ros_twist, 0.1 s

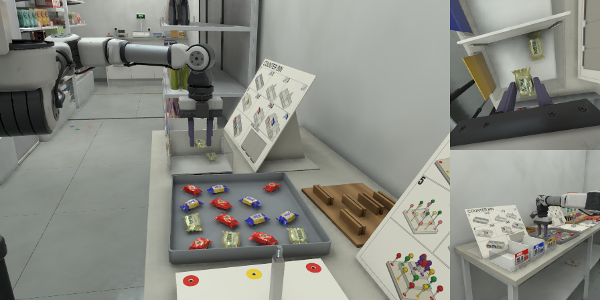R 640 136 933, -1 0 -100, 96 -29 -1, 35. Base. Camera 275 -707 1247, 44 83 -35, 89 -46 2

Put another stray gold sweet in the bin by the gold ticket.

twist: {linear: {x: 0.001, y: 0.004, z: -0.126}, angular: {x: 0.00, y: 0.00, z: 0.00}}
gripper: {position: 0.031}
cmd_vel: {linear: {x: 0.000, y: 0.000}, angular: {z: 0.00}}
